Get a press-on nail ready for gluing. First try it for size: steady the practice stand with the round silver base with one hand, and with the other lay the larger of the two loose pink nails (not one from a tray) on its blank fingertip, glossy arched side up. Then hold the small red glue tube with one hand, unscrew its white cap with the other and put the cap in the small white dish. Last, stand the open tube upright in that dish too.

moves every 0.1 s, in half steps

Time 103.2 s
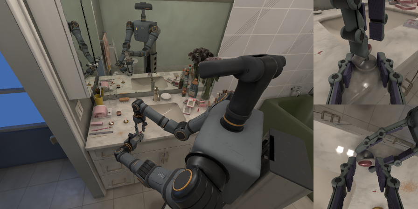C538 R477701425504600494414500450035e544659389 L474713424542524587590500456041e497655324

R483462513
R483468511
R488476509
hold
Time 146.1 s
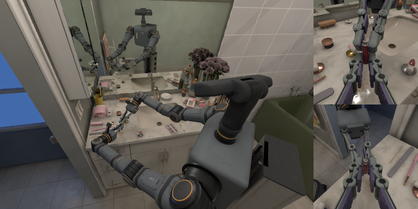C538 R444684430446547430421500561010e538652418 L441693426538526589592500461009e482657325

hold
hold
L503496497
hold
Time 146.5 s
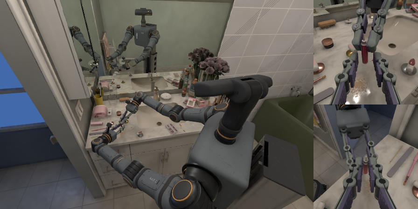C538 R444684430446547430421500561010e538652418 L442693425537526589592500461028e482658324

hold
L501496491
L498494484
R508496499501502502500 L490488467500500500532
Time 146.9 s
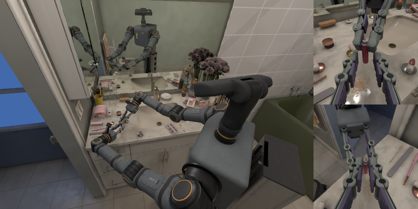C538 R444684430446547430421500561010e538652418 L441693425537526589592500461028e482658324

R515498507501504502500 L483478447
R532498522500508500500 L471466427
R550498537500512500500 L466456414
R568498552500518500500 L468454420
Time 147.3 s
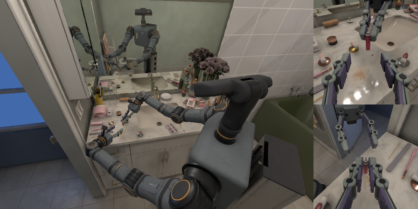C538 R448684434443547433424500565010e543656419 L437688414537527589592500462059e483664317

R584500567498522501500 L476462434
R595500580498526501500 L487474458
R602502586498526501500
R605502587500528500500 L499494492
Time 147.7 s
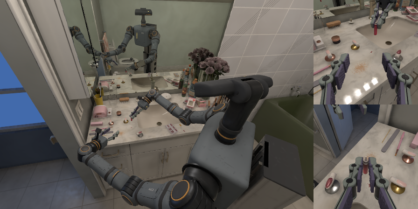C538 R463685448434547442434500575010e559664424 L433683405537527589592501461060e482667311

R605502587500528500500
R606500587500528500500
R608502584501528502500
R608504580501528502500
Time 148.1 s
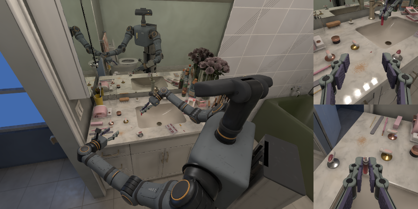C538 R481685464425547454448500585010e579665429 L433683405537526589592500461060e481666311

R609508577500528500500
R612508574498528501500
R614510573500528500500
R615510571500528500500
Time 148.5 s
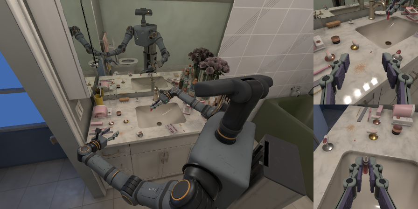C538 R500687478418547467463500593010e599660433 L433683405538526589592500461060e481666311

R615510569500528500500
R615510569500530500500
R613510569500530500500
R603510571500532500500
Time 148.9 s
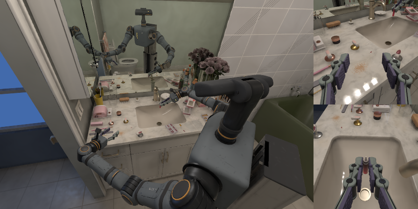C538 R520689491413547482480500598010e615649435 L433683405537526589592500461060e481666311

R588510572500534500500
R567510573500538500500
R545510575502542499500
R524510576502546499500
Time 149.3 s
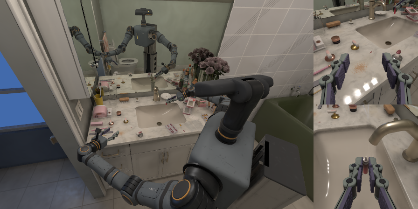C538 R532692505412547502502501600010e621642436 L433683405537526589592500461060e481666311

R509508578502548499500
R501508578500552500500
R497508578500552500500
R495508579500554500500
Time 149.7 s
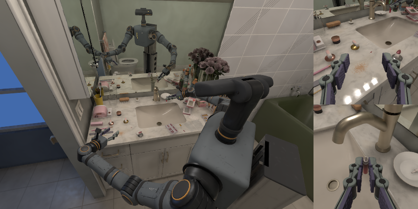C538 R533694520416547527531501595010e619645435 L433683405537526589592500461060e481666311

R495508580502552499500
R495506580503554501500
R495506579503552501500
R495506572503550501500
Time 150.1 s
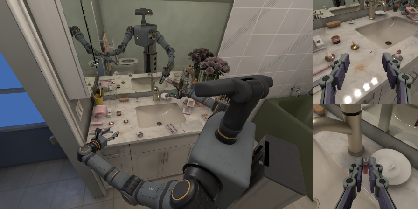C538 R532696534429547552559500581010e612652434 L433683406537527589592500461060e481666311

R496504563502544499500
R496502548500536500500
R497500533500526500500
R497498520500516500500
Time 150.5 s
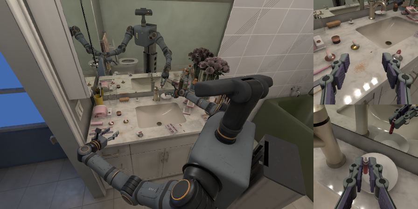C538 R532697544441547565574500567010e602657435 L433683406537527589592500461060e481666311

hold
hold
hold
hold
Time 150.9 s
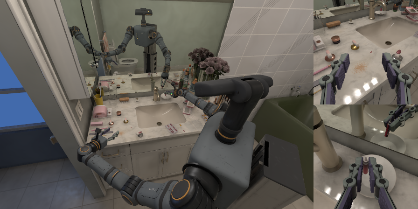C538 R531697546444547568577500563010e600657435 L433683405537526589592500461060e481666311

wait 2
R498496494 L499498496
hold
L499498496
hold
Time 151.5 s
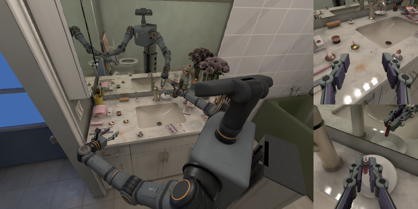C538 R531697546444547568578500563010e600657435 L433683405537526589592500461060e481666311

hold
R501504497
R501512497
R501524497
R500530496
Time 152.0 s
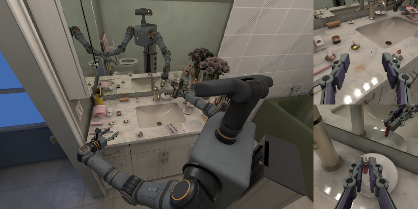C538 R531700546444547568577500563010e598658435 L433683405537526589592500461060e481666311

R502530495
R500524496
R500514496
R501506497
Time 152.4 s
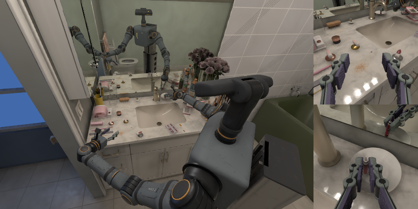C538 R531705546444547568577500563010e596659434 L433683405537526589592500461060e481666311

hold
hold
hold
R501500497500500500518
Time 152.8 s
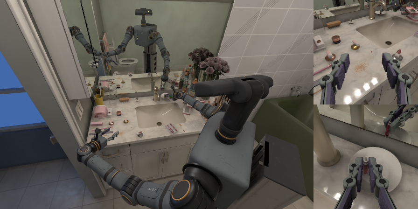C538 R531705546444547568577500563010e595659434 L433683405537526589592500461060e481666311

hold
hold
R500494496
hold
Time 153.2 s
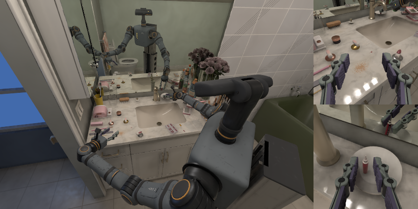C538 R531706546444547568577500563028e595660434 L433683406537526589592500461060e481666311

hold
hold
R504494492
R509490488
R516482479
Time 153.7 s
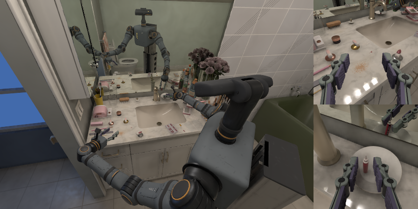C538 R531705545444547568577500563028e597660434 L433683405537526589592500461060e481666311

R524472472
R533458469
R541446472500500500532
R555438486
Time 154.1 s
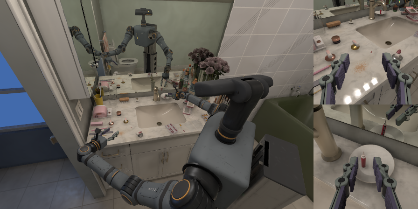C538 R537700541445547569578500563028e609656433 L433683405538526589592500461060e481666311

R565440502
R562452513
R550466516
R529480511
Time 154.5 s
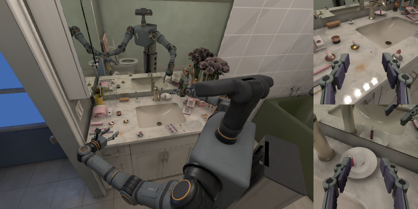C538 R546692543444547568578500563053e618645435 L433683405537526589592500461060e481666311

R514488503
hold
hold
hold
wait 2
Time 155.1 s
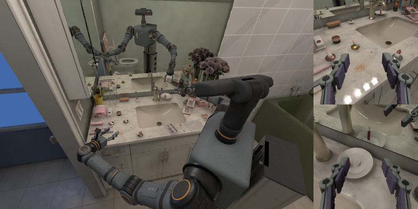C538 R548690544444547568578500563060e619643436 L433683405537526589592500461060e481666311

R503498497
hold
hold
hold
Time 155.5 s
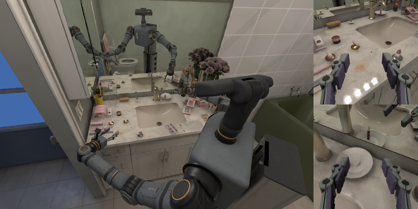C538 R549691544444547568578500563060e619644436 L433683405537526589592500461060e481666311

hold
hold
hold
hold
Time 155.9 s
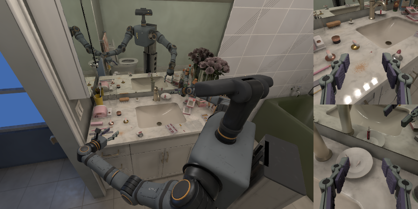C538 R549691544444547568578500563060e619644436 L433683405537526589592500461060e481666311

hold
hold
hold
hold
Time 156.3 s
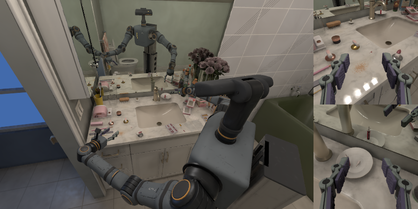C538 R549691544444547568578500563060e619644436 L433683405537526589592500461060e481666311

done
